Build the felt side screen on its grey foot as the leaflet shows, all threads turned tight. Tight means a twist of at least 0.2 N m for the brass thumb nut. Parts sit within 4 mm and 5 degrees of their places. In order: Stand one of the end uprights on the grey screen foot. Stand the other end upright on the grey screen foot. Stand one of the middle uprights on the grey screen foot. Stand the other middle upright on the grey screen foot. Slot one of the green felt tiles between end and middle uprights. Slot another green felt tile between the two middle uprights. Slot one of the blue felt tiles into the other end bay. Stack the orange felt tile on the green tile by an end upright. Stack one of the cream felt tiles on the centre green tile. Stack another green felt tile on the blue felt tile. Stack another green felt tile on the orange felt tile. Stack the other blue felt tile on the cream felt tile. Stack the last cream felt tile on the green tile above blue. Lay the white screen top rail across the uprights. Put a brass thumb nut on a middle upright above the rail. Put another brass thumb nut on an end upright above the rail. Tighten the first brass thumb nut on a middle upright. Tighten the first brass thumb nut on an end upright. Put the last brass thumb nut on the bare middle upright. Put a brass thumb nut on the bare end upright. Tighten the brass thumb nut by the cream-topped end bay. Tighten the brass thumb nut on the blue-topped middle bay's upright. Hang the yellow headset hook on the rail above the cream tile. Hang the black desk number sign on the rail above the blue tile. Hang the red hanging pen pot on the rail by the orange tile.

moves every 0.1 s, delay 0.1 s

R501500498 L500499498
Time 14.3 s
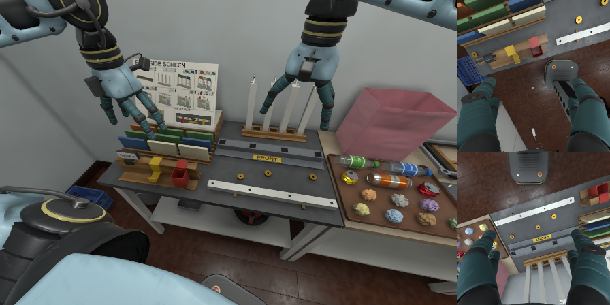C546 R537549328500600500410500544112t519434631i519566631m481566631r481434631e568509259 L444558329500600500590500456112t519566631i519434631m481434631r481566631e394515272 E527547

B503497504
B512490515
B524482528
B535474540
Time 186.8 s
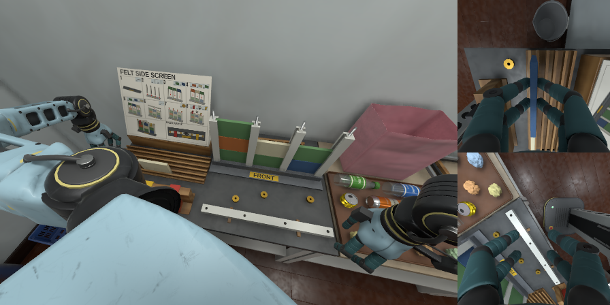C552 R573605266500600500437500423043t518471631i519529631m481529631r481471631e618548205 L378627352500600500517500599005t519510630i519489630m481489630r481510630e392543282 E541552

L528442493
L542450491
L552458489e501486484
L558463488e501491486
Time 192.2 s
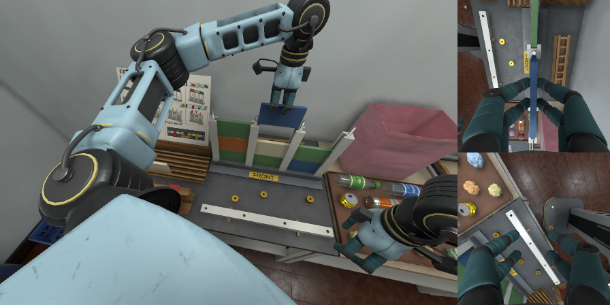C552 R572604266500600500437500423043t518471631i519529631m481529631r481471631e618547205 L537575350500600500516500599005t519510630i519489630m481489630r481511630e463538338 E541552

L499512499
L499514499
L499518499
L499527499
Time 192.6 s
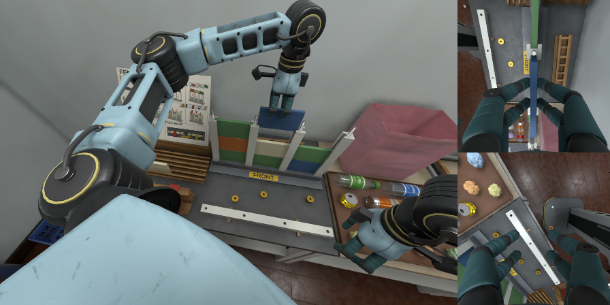C552 R572604266500600500437500423043t518471631i519529631m481529631r481471631e618547205 L537579350500600500516500599005t519510630i519489630m481489630r481511630e463540338 E541552

L499535499
L499536499
L499532499
L499524499
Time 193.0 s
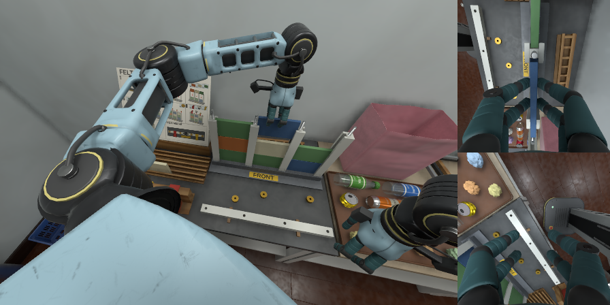C552 R572604266500600500437500423043t518471631i519529631m481529631r481471631e618547205 L537590351500600500516500599005t519510630i519489630m481489630r481511630e462544339 E541552

L499516498t500496498i500508496m500508497r500492497
L499509498t500499500i500503499m500503499r500497499
Lt500501500i500499500m500499500r500501500
Lt500503500i500497500m500497500r500503500
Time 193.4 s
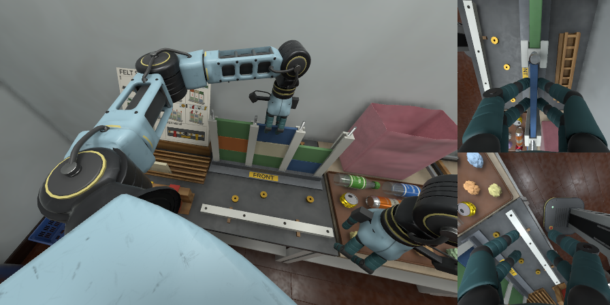C552 R572604266500600500437500423043t518471631i519529631m481529631r481471631e618547205 L537596350500600500516500599006t519511631i519489630m481489630r481511630e461546339 E541552

Lt500505500i500495500m500495500r500505500
L500500500t500509500i500491500m500491500r500509500
hold
Li500495501m500495501
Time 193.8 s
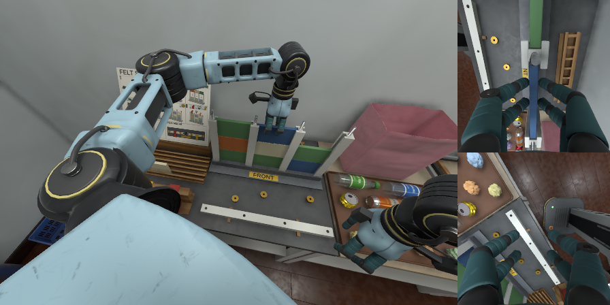C552 R572604266500600500437500423043t518471631i519529631m481529631r481471631e618547205 L537596350500600500516500599019t519518631i519483630m481483630r481517630e461546339 E541552

hold
hold
L499492499
L499485497i500501500m500501500
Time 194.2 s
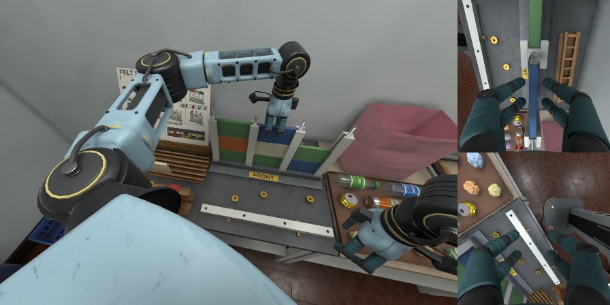C552 R572604266500600500437500423043t518471631i519529631m481529631r481471631e618547205 L537596350500600500516500599026t519521631i519479631m481479631r481521630e461546339 E541552

L497477486t500497499i500506498m500506498r500496499
L496473472t500498501i500501500m500501500r500498501
L492478455t500498500i500505499m500505499r500496500
L487487444500501500500t500496499i500508498m500508498r500493498
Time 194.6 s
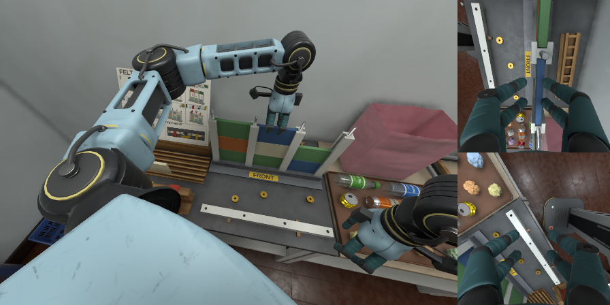C552 R572604266500600500437500423043t518471631i519529631m481529631r481471631e618547205 L536588343500600500516500599021t519519631i519482631m481482631r481519631e460543339 E541552

L473498447t500501500i500499500m500499500r500501500e478498500
L458508459t500501501r500502501e464500498
L444515479t500502501
L436520495
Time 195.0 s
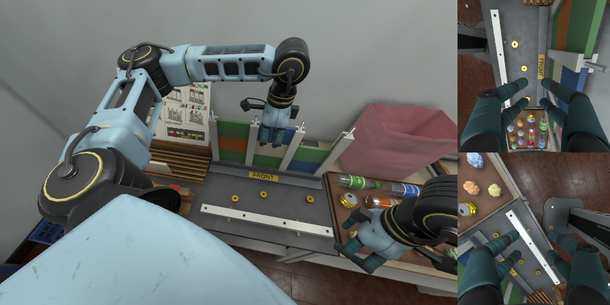C552 R572604266500600500437500423043t518471631i519529631m481529631r481471631e617547205 L525589329501600501517499599021t519520631i519482630m481482630r481519631e449543338 E541552

L433522505
L432523509
L432523510
L432523510
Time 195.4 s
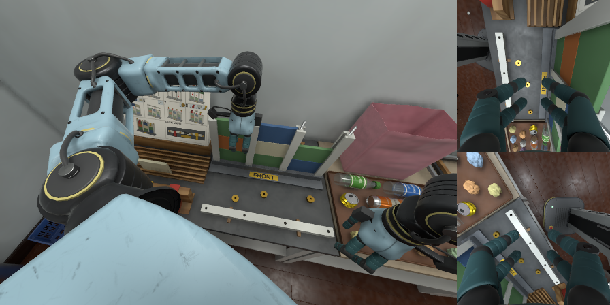C552 R572603266500600500437500423043t518471631i519529631m481529631r481471631e618547205 L504596331501600500517500599022t519520631i519481631m481481631r481519631e427547331 E541552

L431523510
L431523510
L431523510
L432523510
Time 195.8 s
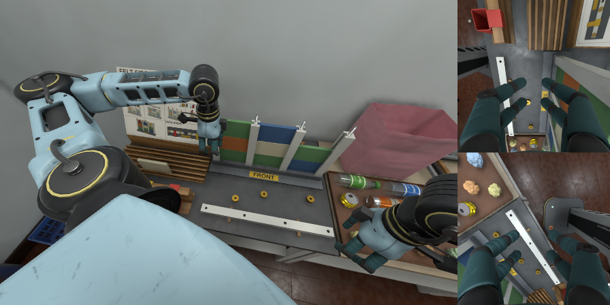C552 R572603266500600500437500423043t518471631i519529631m481529631r481471631e618547205 L481604335501600500517500599022t519520631i519481631m481481631r481519631e407549315 E541552

L432523510
L433524510
L433525510
L433525511e481494453
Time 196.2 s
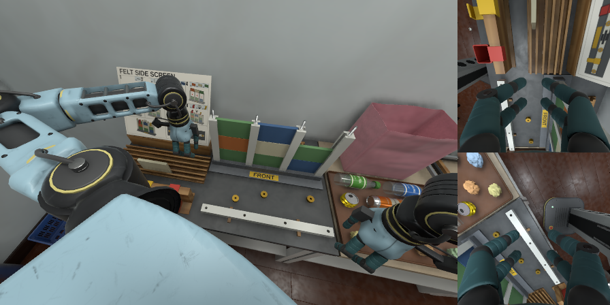C552 R572603266500600500437500423043t518471631i519529631m481529631r481471631e618547205 L459612338501600500517500599022t519520631i519481631m481481631r481519631e395547297 E541552

L433526511e487496460
L434526511e490497465
L434527510e493496471
L435526510e496497479
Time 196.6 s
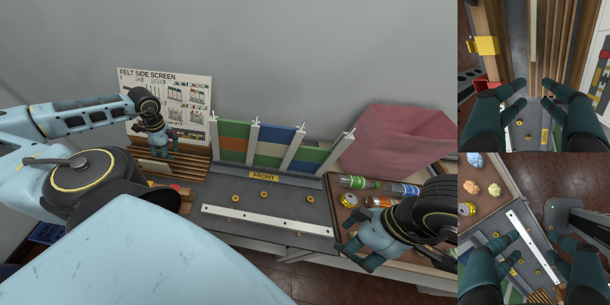C552 R573604266500600500437500423043t518471631i519529631m481529631r481471631e618547205 L437622342501600499517500599022t519520631i519481631m481481631r481520631e392547284 E541552

L438525510e497499484
L443523509e498500489
L455518507e499502494
L468512505
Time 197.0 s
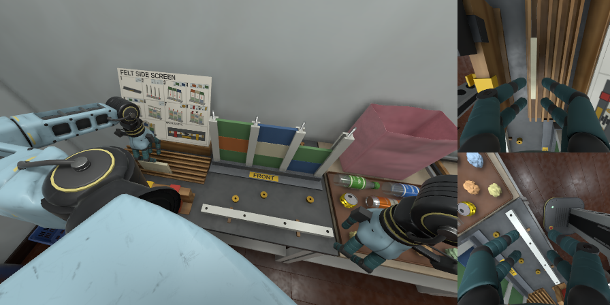C552 R573604266500600500437500423043t518471631i519529631m481529631r481471631e618547205 L418630345501600500517500599022t519520631i519481631m481481631r481519631e391547279 E541552

L482508502
L492504500
L498502499
hold
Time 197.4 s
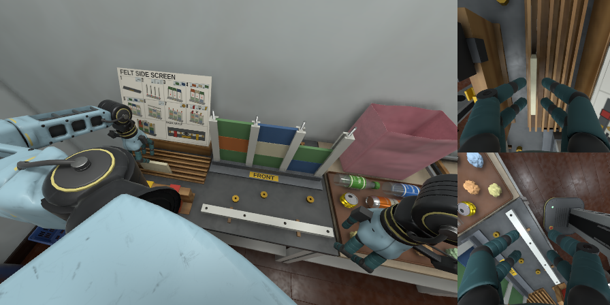C552 R573604266500600500437500423043t518471631i519529631m481529631r481471631e618547205 L413632346500600500517500599022t519520631i519481631m481481631r481519631e391547279 E541552

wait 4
L501499499
hold
hold
hold
L501503498
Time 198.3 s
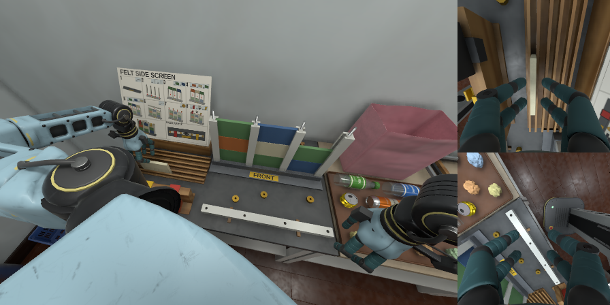C552 R573604266500600500437500423043t518471631i519529631m481529631r481471631e618547205 L414632346500600500517500599022t519520631i519481631m481481631r481519631e391547280 E541552

L501508497
L501515497
L501520497t500499499r500498499
L501521498t500496499i500505499m500505499r500493498
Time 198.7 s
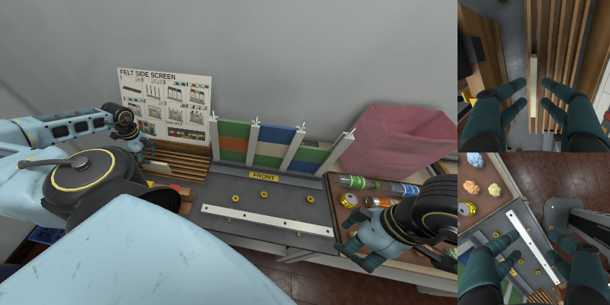C552 R573604266500600500437500423043t518471631i519529631m481529631r481471631e618547205 L414636346500600500517500599022t519520631i519481631m481481631r481519631e391547281 E541552

L501520499t500495500i500504500m500504500r500495500
L500517498t500497501e501506508
L500514498t500497501i500503501m500503501r500497501
Lt500496501i500503501m500503501r500496501
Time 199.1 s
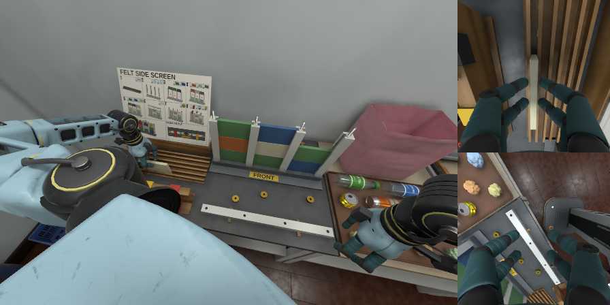C552 R573604266500600500437500423043t518471631i519529631m481529631r481471631e618547205 L414642346500600500517500599014t519515631i519485630m481485630r481515631e392548284 E541552

L500504499t500495500i500504501m500504501r500496500
Lt500498499i500502499m500502499r500497499
Lt500496498i500507497m500507497r500492497
Lt500493496i500511494m500511494r500488494
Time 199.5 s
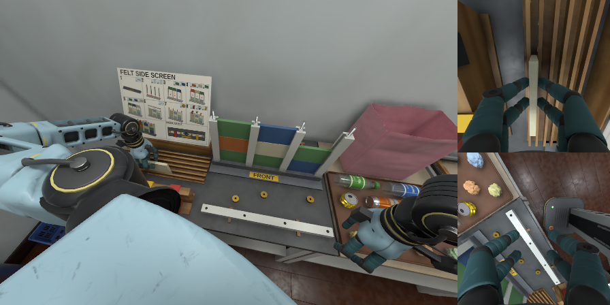C552 R573604266500600500437500423043t518471631i519529631m481529631r481471631e618547205 L414644346500600500517500599009t519512631i519487631m481487631r481512631e392549285 E541552

Li500511495m500511495
Lm500511495
hold
Li500510496
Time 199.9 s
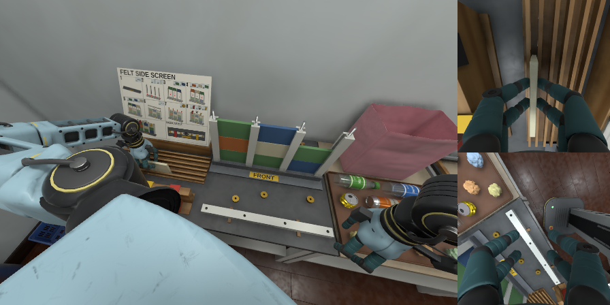C552 R573604266500600500437500423043t518471631i519529631m481529631r481471631e618547205 L414644346500600500517500599005t519510630i519489630m481489630r481510630e392549285 E541552

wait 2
L500492499
L500483499
L500468499
L501454499e497492482
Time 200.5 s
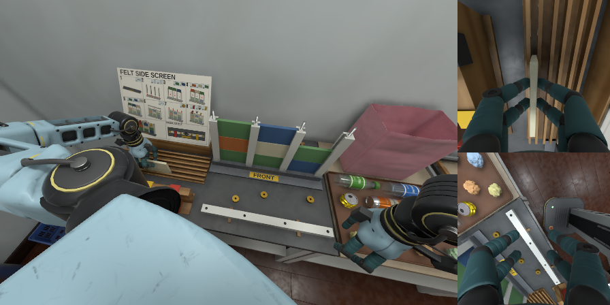C552 R573604266500600500437500423043t518471631i519529631m481529631r481471631e618547205 L414640346500600500517500599005t519510630i519489630m481489630r481510630e392548282 E541552

L502441498e497492478
L505434498e498493480
L513433496e499494486
L523435494e500495493
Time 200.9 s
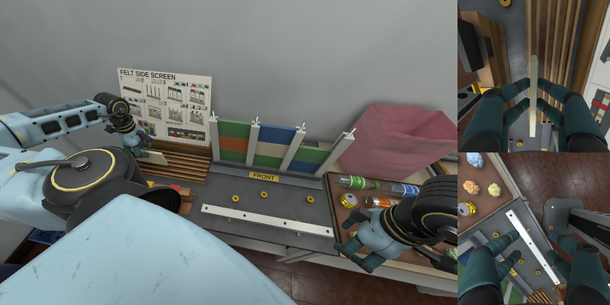C552 R573604266500600500437500423043t518471631i519529631m481529631r481471631e618547205 L416620346500600500517500599005t519510630i519489630m481489630r481510630e391545276 E541552

L534439492e501495501
L542444491e501498508
L547447490
L549448489
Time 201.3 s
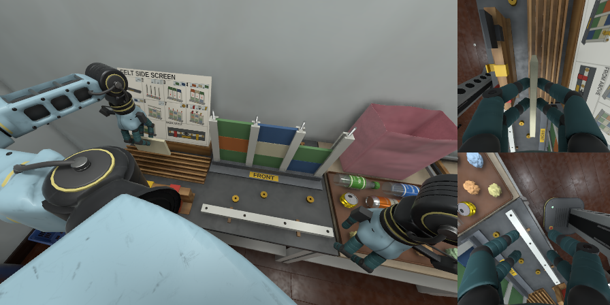C552 R573604266500600500437500423043t518471631i519529631m481529631r481471631e618547205 L428600344500600501517499599005t519510630i519489630m481489630r481510630e391544277 E541552

L549448489
L550449489
L553453489
L558459489
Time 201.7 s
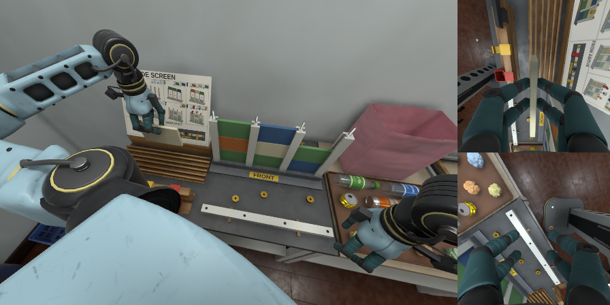C552 R573604266500600500437500423043t518471631i519529631m481529631r481471631e618547205 L445584341499600501517500599005t519510630i519489630m481489630r481510630e393543287 E541552

L563469489
L567478489
L570487489
L571493489
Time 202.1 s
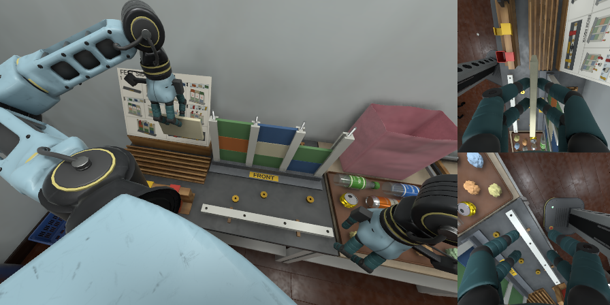C552 R572604266500600500437500423043t518471631i519529631m481529631r481471631e618547205 L466575338499600500517500599005t519510630i519489630m481489630r481510630e401544306 E541552

L572497489
L572498489
L573498489
L572498489e571509545
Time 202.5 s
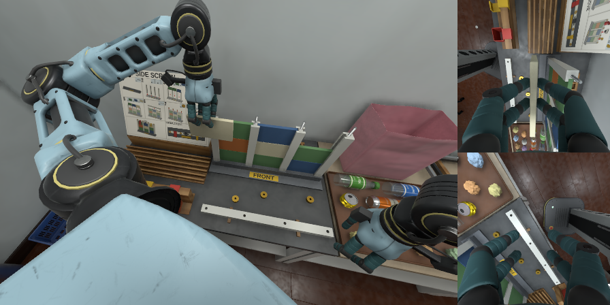C552 R572604266500600500437500423043t518471631i519529631m481529631r481471631e618547205 L489575336499600500517500599005t519510630i519489630m481489630r481510630e419548326 E541552

L573499489
L572499489
L572498489
Re500501500 L572498488e561464510
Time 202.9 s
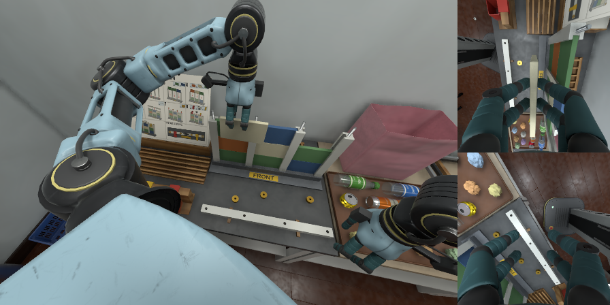C552 R572604266500600500437500423043t518471631i519529631m481529631r481471631e618547205 L513574333499600500517501599005t519510630i519489630m481489630r481510630e443550337 E541552

L572498489e559455503
L571498491
L570498491
L571498491
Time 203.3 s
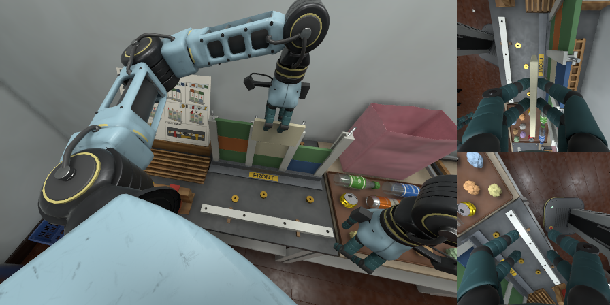C552 R572604266500600500437500423043t518471631i519529631m481529631r481471631e618547205 L536574331499600499517501599005t519510630i519489630m481489630r481510630e463538338 E541552

L571498491
L569498491
L563498496
L554499502
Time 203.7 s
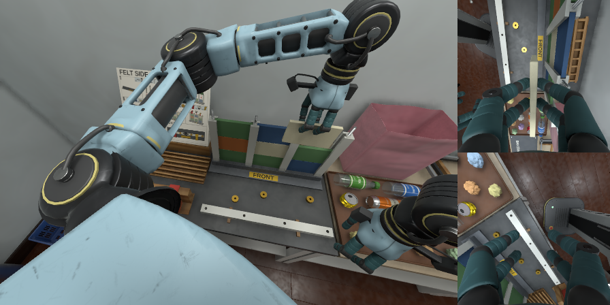C552 R572604266500600500437500423043t518471631i519529631m481529631r481471631e617547205 L559573329499600499517501599005t519510630i519489630m481489630r481510630e485535332 E541552

L542499514
L531500524
L522500530
L515500531
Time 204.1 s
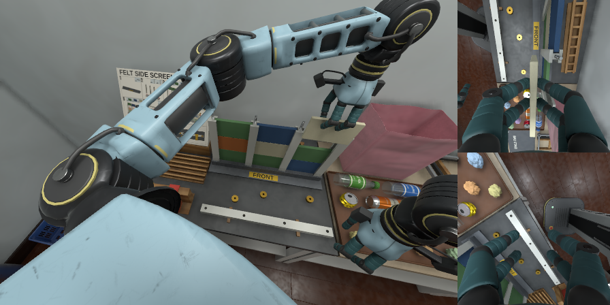C552 R572604266500600500437500423043t518471631i519529631m481529631r481471631e617547205 L571573335499600499517501599005t519510630i519489630m481489630r481510630e497535326 E541552

L510499528
L505499522
L502500514
L500502507
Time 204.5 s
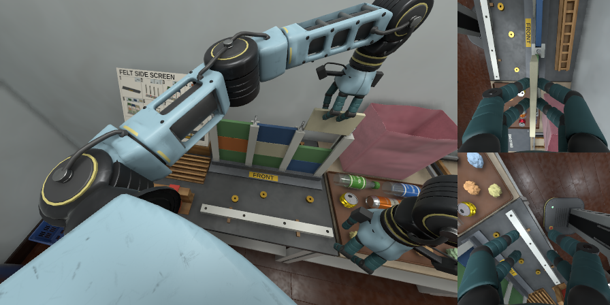C552 R572604266500600500437500423043t518471631i519529631m481529631r481471631e617547205 L574573343500600499517501599005t519510630i519489630m481489630r481510630e502534321 E541552

Lt500496499
hold
hold
L498500499
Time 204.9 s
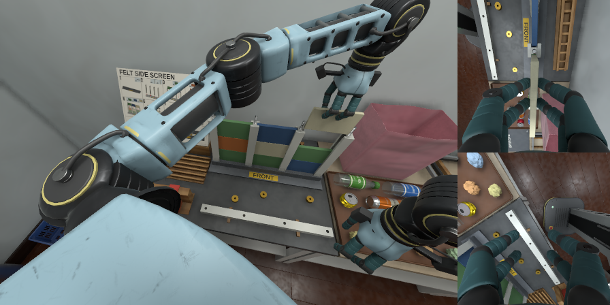C552 R572604266500600500437500423043t518471631i519529631m481529631r481471631e617547205 L574574344500600500517500599005t519511630i519489630m481489630r481510630e502534321 E541552

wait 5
L496500500
hold
L496500500
hold
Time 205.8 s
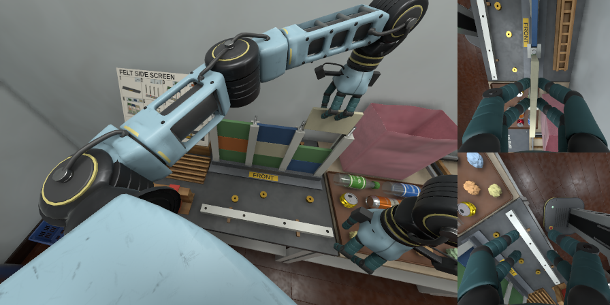C552 R572604266500600500437500423043t518471631i519529631m481529631r481471631e617547205 L574574344500600500517500599005t519511630i519489630m481489630r481510630e502535322 E541552

hold
hold
L499502499
L499504498500499500500
L499506498
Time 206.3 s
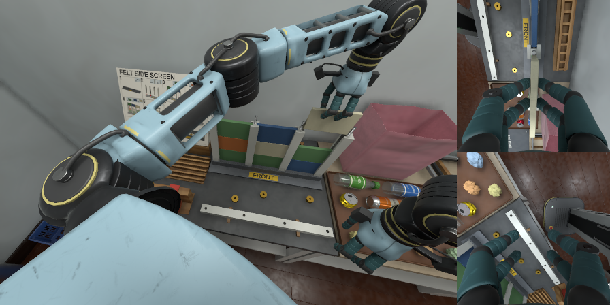C552 R572604266500600500437500423043t518471631i519529631m481529631r481471631e617547205 L574575344500600500517500599005t519511630i519489630m481489630r481510630e502535322 E541552

L499508499
L498510499
L498512499
L498514499
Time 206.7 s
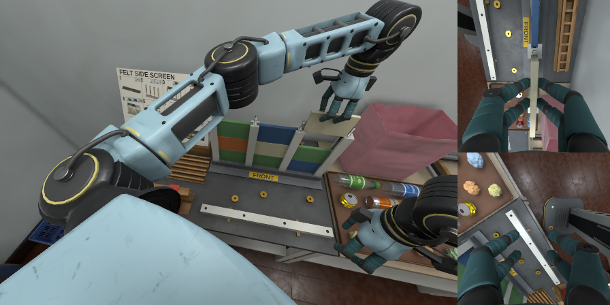C552 R572604266500600500437500423043t518471631i519529631m481529631r481471631e617547205 L574578344500600500516500599005t519511630i519489630m481489630r481510630e501536323 E541552

L498518500
L498527500
L498535500
L498537499
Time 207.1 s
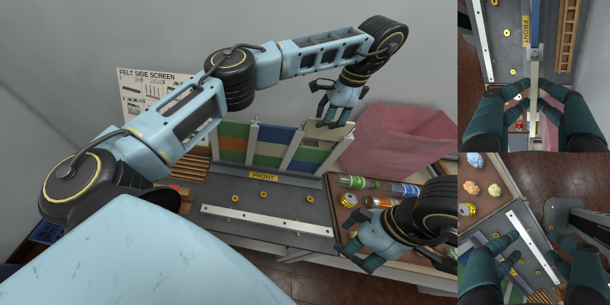C552 R572604266500600500437500423043t518471631i519529631m481529631r481471631e617547205 L574586344500600500516500599005t519511630i519489630m481489630r481510630e500540324 E541552

L498532499
L498524499
L498516499i500507497m500508497r500493497
Lt500499499i500502499m500503499r500497499
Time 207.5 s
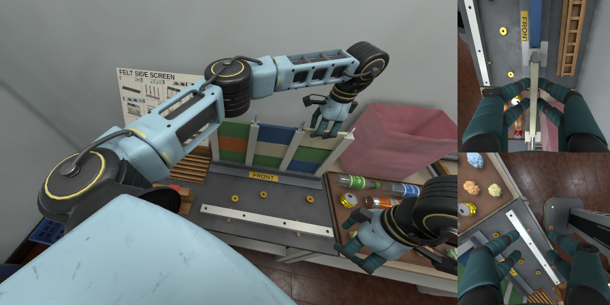C552 R572604266500600500437500423043t518471631i519529631m481529631r481471631e617547205 L574595344500600500516500599005t519511630i519489630m481489630r481510630e499545326 E541552

Lt500501500i500499500m500499500r500501500
Lt500504500i500497500m500497500r500503500
Lt500505500i500495500m500495500r500505500
Lt500509500i500491500m500491500r500509500
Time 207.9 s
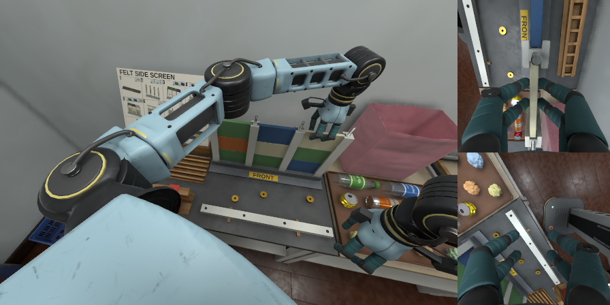C552 R572604266500600500437500423043t518471631i519529631m481529631r481471631e617547205 L574596344500600500516500599012t519514630i519486630m481486630r481513630e499545326 E541552

Lt500507501i500493501m500493501
hold
hold
hold
L499493499
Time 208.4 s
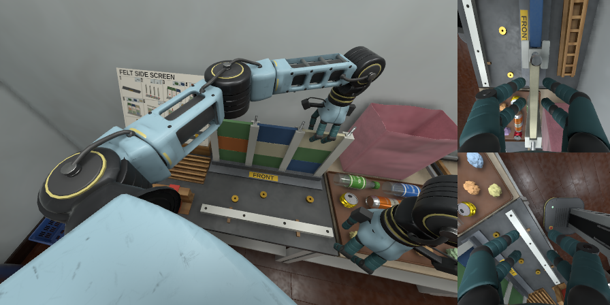C552 R572604266500600500437500423043t518471631i519529631m481529631r481471631e617547205 L574596344500600500516500599025t519521631i519480631m481479631r481521630e499545326 E541552

L498486498r500500501
L496478488
L492474476
L487478459
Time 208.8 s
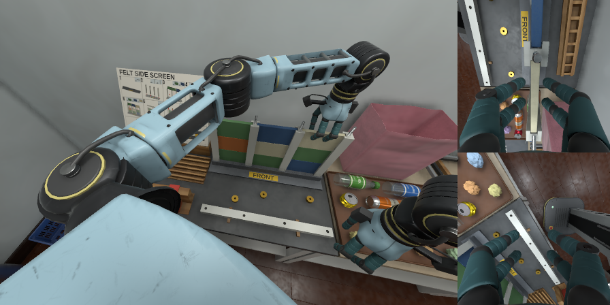C552 R572604266500600500437500423043t518471631i519529631m481529631r481471631e617547205 L573592342500600500516500599025t519521631i519480631m481479631r481521631e498543326 E541552

L483485446
L482492440
L482496442
L486498453499501501500
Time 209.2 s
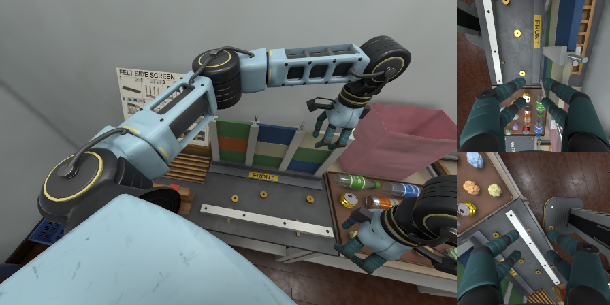C552 R572604266500600500437500423043t518471631i519529631m481529631r481471631e617547205 L569587325500600501516499599025t519521631i519480631m481479631r481521631e493541330 E541552

L489498467
L493499481
L496499491
hold
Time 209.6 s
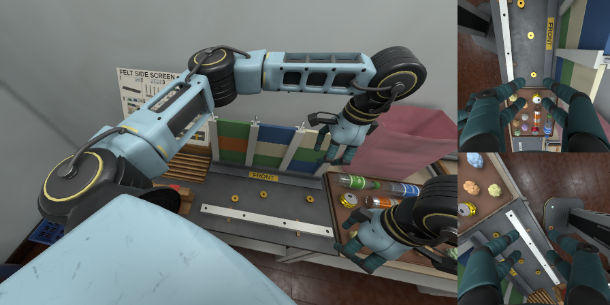C552 R572604266500600500437500423043t518471631i519529631m481529631r481471631e617547205 L566586315500600501517500599025t519521631i519480631m481479631r481521631e492541330 E541552

hold
hold
B500500501
B499499508
B498496520
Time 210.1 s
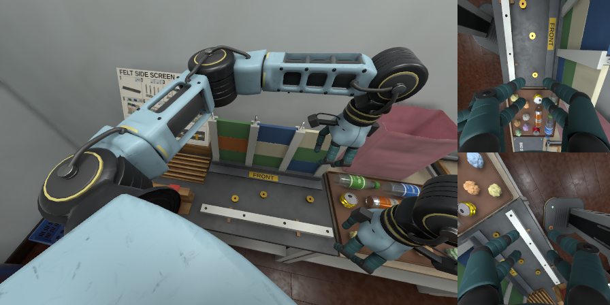C552 R572604266500600500437500423043t518471631i519529631m481529631r481471631e617547205 L566586315499600500517500599025t519521631i519480631m481479631r481521631e491541330 E541552

B498493535
B497491548
B496489559
B495488566
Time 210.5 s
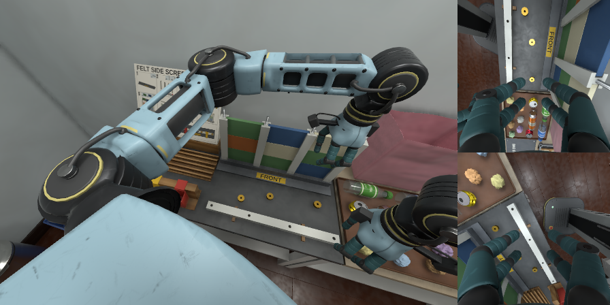C552 R572604266500600500437500423043t518471631i519529631m481529631r481471631e618547207 L566586315499600500517500599025t519521631i519480631m481479631r481521631e489541329 E541552

B495487571
B495487572
B496487570
B496488564
